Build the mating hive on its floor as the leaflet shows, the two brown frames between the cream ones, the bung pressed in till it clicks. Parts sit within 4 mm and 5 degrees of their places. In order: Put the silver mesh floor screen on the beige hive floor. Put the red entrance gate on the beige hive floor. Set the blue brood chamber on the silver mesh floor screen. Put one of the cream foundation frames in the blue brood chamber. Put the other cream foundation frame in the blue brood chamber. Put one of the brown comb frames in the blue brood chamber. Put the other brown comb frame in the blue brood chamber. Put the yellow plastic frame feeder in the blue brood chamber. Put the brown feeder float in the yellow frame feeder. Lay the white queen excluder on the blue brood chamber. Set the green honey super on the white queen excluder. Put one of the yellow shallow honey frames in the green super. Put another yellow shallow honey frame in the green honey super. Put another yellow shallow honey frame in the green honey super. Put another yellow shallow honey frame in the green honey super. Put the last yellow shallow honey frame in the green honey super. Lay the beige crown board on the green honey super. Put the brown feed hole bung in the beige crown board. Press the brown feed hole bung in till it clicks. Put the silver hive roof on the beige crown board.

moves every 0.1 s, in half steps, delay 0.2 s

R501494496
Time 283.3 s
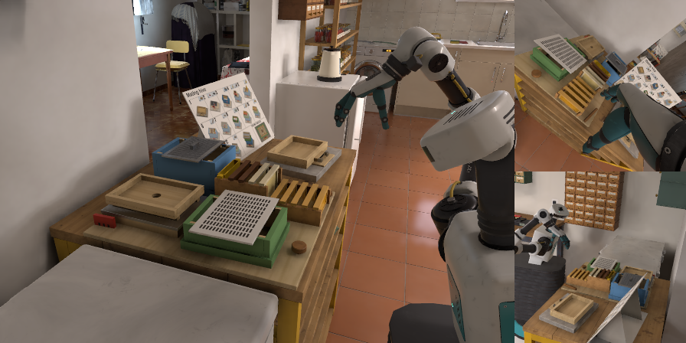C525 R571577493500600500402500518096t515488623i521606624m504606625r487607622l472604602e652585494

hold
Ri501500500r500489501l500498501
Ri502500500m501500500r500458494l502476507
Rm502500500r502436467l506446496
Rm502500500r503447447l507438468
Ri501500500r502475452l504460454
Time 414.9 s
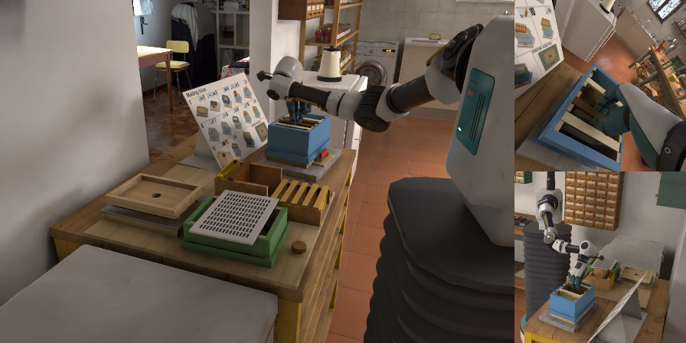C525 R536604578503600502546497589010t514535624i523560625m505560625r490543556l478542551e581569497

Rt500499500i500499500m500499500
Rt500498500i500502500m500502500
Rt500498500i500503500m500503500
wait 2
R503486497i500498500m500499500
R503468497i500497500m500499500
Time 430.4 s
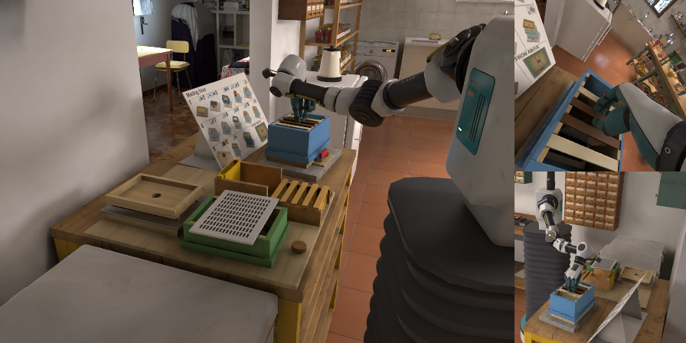C525 R541603585502600502550497586011t514534625i523560625m506561625r490543556l478542551e578565498

hold
R503498497i500502500
R503496497i500498500
R503482497
R503468497i500498500m500503501
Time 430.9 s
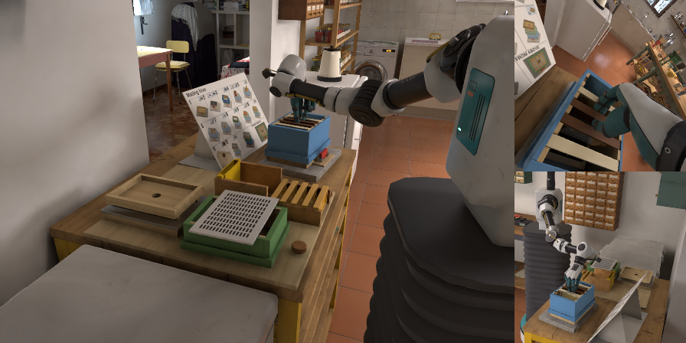C525 R540603585502600502550497586016t514531625i524563625m506562625r490543556l478542551e578565498

R503458497t500499500m499500500
R501460496t501499500i500501500m500499500r500500503l500498504
R501472494r500499504l500499503
Ri500502500r500496505l501498506
R503496497r500498505
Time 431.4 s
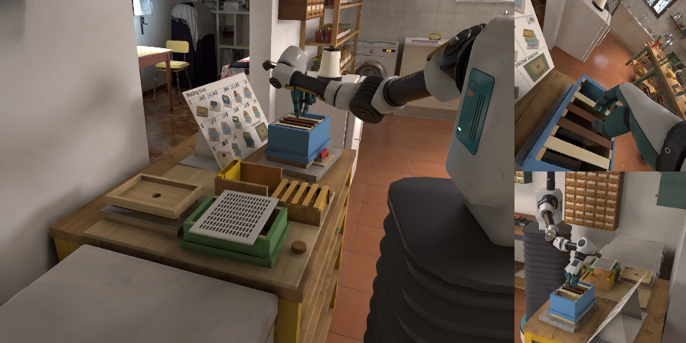C525 R540596585502600502550497586016t515531624i524562625m506563625r490542559l478540554e578563499

Rr500500504l501499504
Rr500501503
R496494491500496500500t500495500i500505500m500505500r500500502l500500502
R485490483500488500500r500500502
R471488471498480500500r500499502
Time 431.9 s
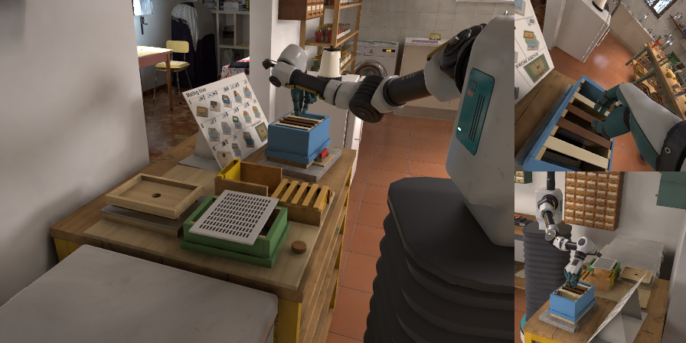C525 R540596585502600502550498587018t515530624i524564625m506564625r490541564l479539559e578563499

R459486461498472500500
R451488453497466497500
R447490450497462497500
R448492448497462497500
R448496446497462497500
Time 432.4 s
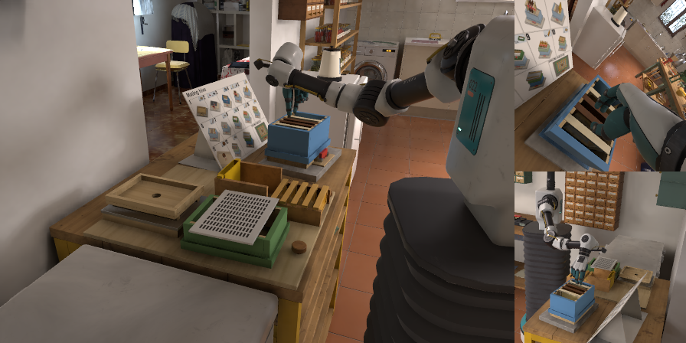C525 R529594576503600501526499597027t515526624i524568625m506568625r490540566l479539560e581566498

R451498444496462499500
R453500443498462500500
R453502441498460500500
R455504441498460500500
R457506442498462500500
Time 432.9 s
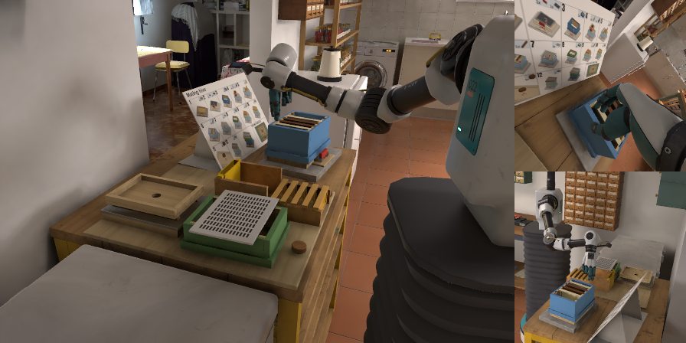C525 R516594562505600500492500600027t515526624i524568625m506568625r490540566l479539560e582571496

R458508440498462500500
R458508440496462501500
R460508440498462502500
R460510438498462502500
R460510436498462502500
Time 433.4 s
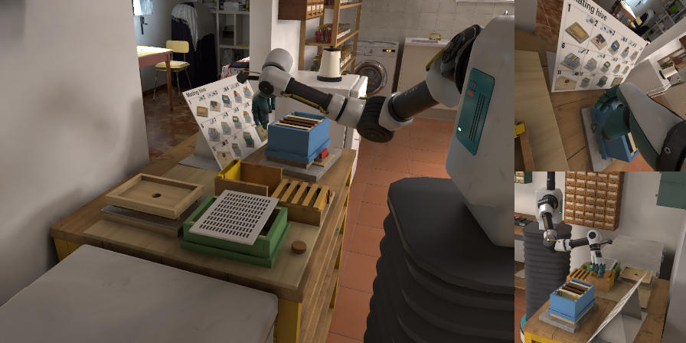C525 R505597547505600500459502591027t515526624i524568625m506568625r490540566l479539560e582576493

R464510437498462502500
R465512435498462502500
R465512435499462504500
R465512435499462504500
R467514436499462504500
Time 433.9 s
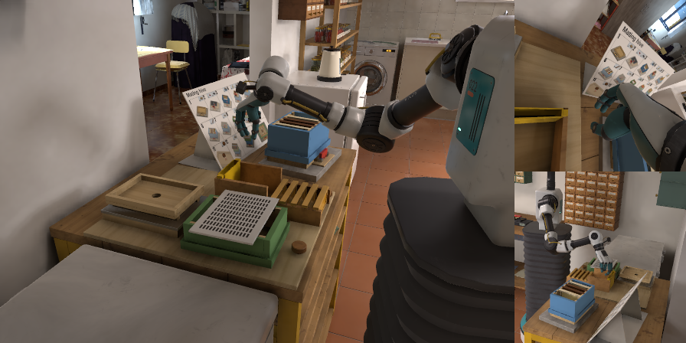C525 R495601531504600500431503572027t515526624i524568625m506568625r490540566l479539560e581581488

R467512434499462504500
R469512434497462503500
R470512438499464504500
R475510446499468504500
R481508457500476502500
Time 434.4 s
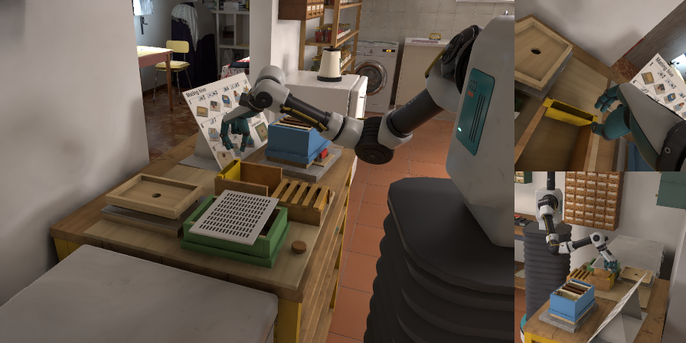C525 R486605515501600500411501545027t515526624i524568625m506568625r490540566l479539560e579586482

R487502473500484502500
hold
hold
hold
hold
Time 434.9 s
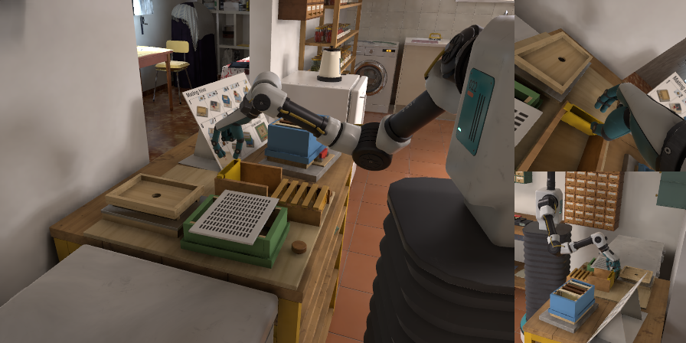C525 R483606509500600500406500533027t515526624i524568625m506568625r490540566l479539560e577588479

hold
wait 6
R502516498
R502536498
R502544498
R500536498500502500500
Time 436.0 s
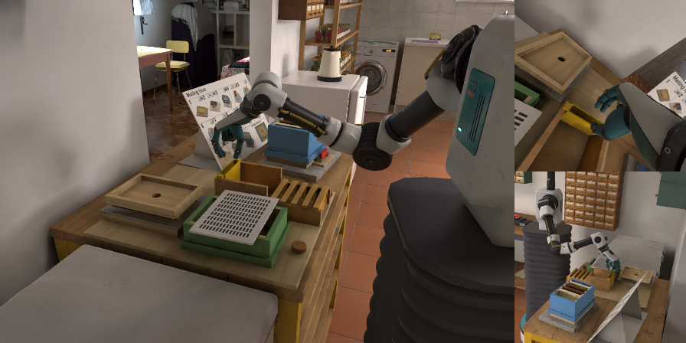C525 R483609509500600500406500533027t515526624i524568625m506568625r490540566l479539560e578589478

R500520498
hold
hold
hold
Rt500506500i500496500m500495500
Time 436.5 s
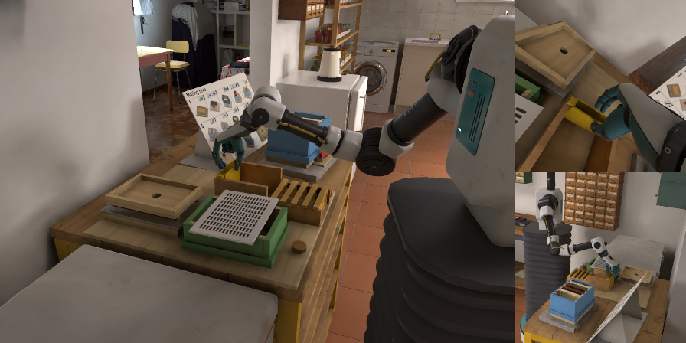C525 R483615510500600500406500534027t515526624i524568625m506568625r490540566l479539560e579590477

hold
Rm500495500
Rt501500500i500496500m501500500
Rt501502499i500501500m500499499
Rt501509497i499498499m500496498r500501498l500500499
Rt501516495i499495498m499493497r500500497l501500497
Rt501518495i499492498m500491497
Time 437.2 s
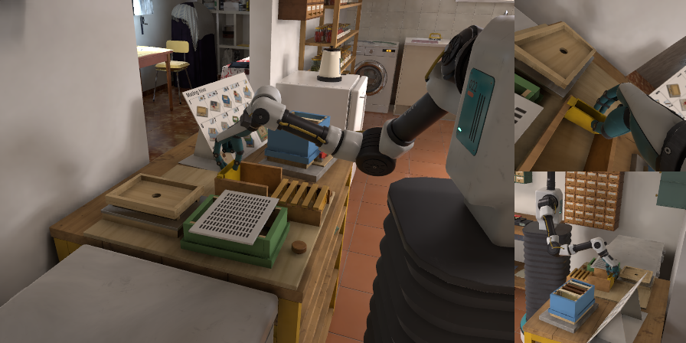C525 R483615510500600500406500534020t515529625i524564625m506564625r490540566l479539560e579590477

R501488496r500500497
R501472496i499492498r500500497l501500497
R500448498
R500426498r500500497
R500414498r500500497l500500498
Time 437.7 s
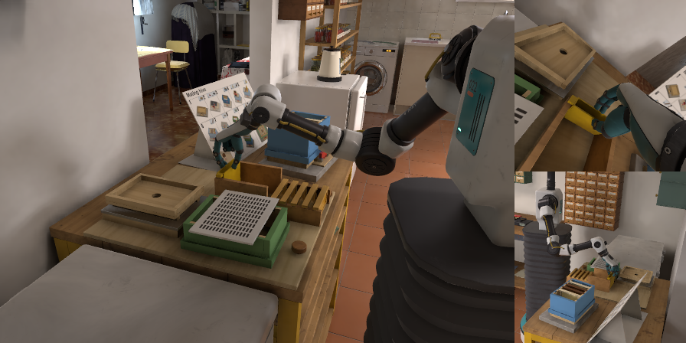C525 R483612509500600500406500534017t515532624i524564625m507564625r490540562l479539556e578589478

R502408498
R501414506498506500500r499501497l500500498
R500430520498518500500
R499448533498530498500
R500464537498536498500t500515495r500501499l500501499
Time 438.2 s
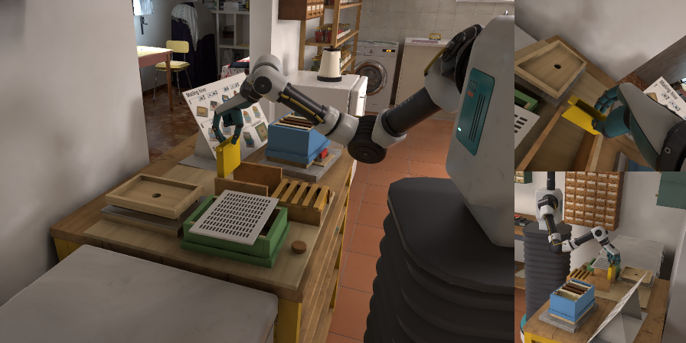C525 R483591512500600499408500539017t515532624i524564625m507564625r490540558l479539553e572582483

R500472537498538498500
R502474537498538500500
R505474536498538500500r500501499l500501499
R507476534500538500500
R507478532500538500500
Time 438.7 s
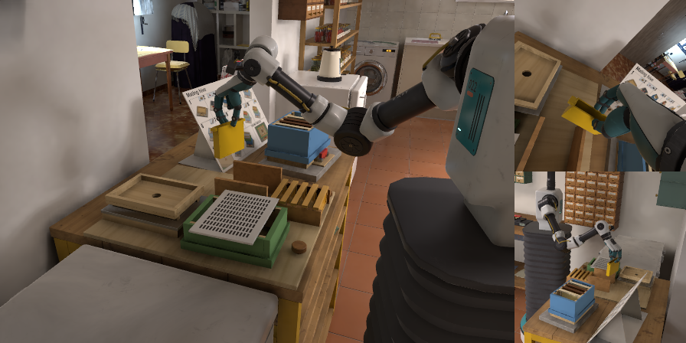C525 R483584521500600497424502564017t515532624i524564625m507564625r490541557l479540552e564578482

R510478531498538500500r499502499l500501500
R510476531498538500500
R510478529500538500500
R511478525500538500500
R515478526500538500500
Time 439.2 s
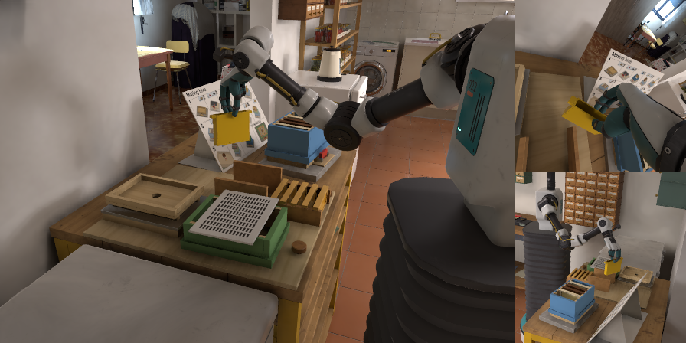C525 R485579530499600495450504586017t515532624i524564625m507564625r490543556l478542551e557574481

R515476526502538500500
R517478524502538500500
R518478522502538500500
R520478523502540500500
R520478521504538499500
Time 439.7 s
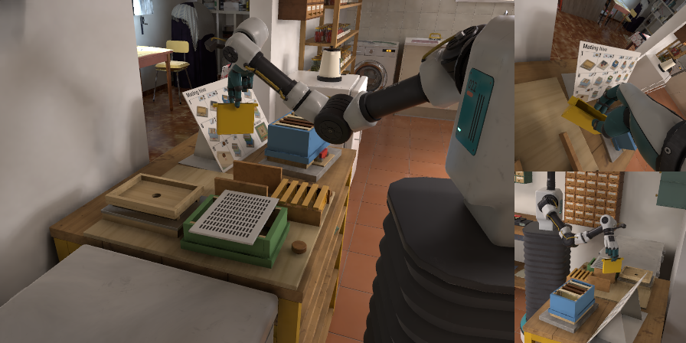C525 R488575537497600496482504598017t515532624i524564625m507564625r489543556l478542551e552569480

R521478519504536499500
R521480517504532499500
R517484514504524499500
R513488507502514498500
R508492502502506500500
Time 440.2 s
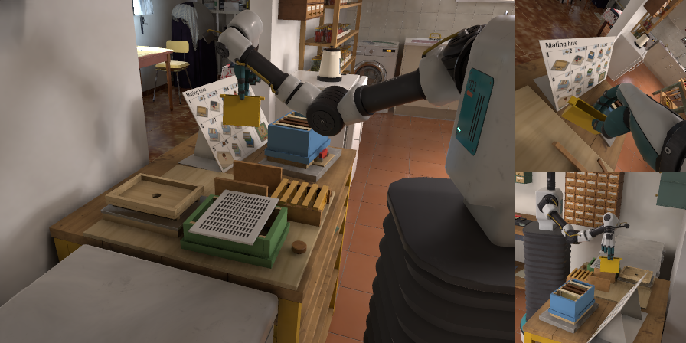C525 R493571543497600500513501599017t515532624i524564625m507564625r489543556l478542551e547564479

hold
hold
hold
R501496496
hold
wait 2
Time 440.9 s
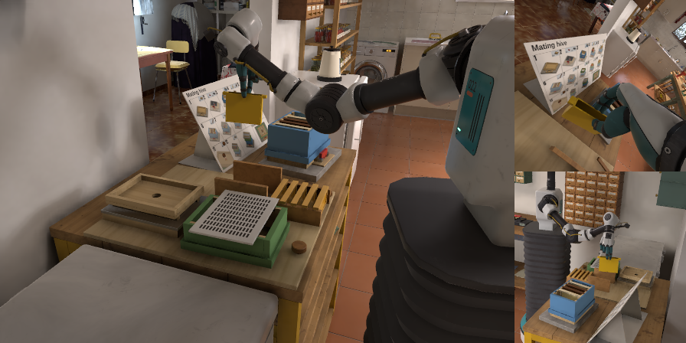C525 R494570544497600501517500599017t515532624i524564625m507564625r489543556l478542551e547564479

B500498498
B499491492
B497482483
B495472474
B494465468
B493460464
